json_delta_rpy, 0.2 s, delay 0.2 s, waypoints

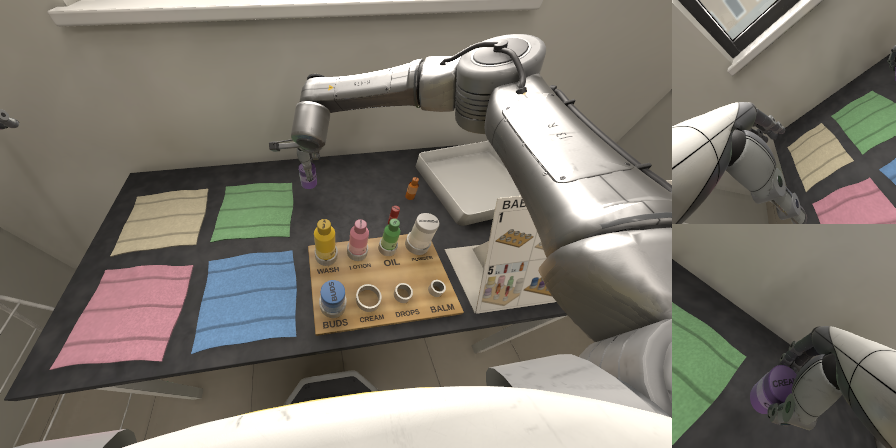R 730 -5 134, 0 0 -100, 100 0 0, 43, tips 13 19 134, 26 78 136, 7 78 135, -11 47 60. L 498 456 427, 0 0 -100, -100 0 0, 104, tips 9 10 133, 25 -112 135, 7 -113 135, -11 -113 131. Base. Head -8 52. Camera 130 -7 631, 61 -9 -79, -14 -99 0

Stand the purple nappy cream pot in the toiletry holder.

{"right": {"position": {"x": -31.8, "y": -42.3, "z": 43.3}, "rotation": {"roll": 0.2, "pitch": 0.3, "yaw": -0.3}, "grip": 0.28, "thumb": {"thumb_x": 2.0, "thumb_y": 23.0, "thumb_z": -5.0}, "index": {"index_x": -1.4, "index_y": -12.3, "index_z": -3.2}, "middle": {"middle_x": -0.4, "middle_y": -10.3, "middle_z": -3.1}, "ring": {"ring_x": 0.0, "ring_y": 0.1, "ring_z": 0.0}}, "left": {"position": {"x": -0.2, "y": -0.8, "z": 0.5}, "rotation": {"roll": 0.1, "pitch": -0.1, "yaw": 0.0}}}
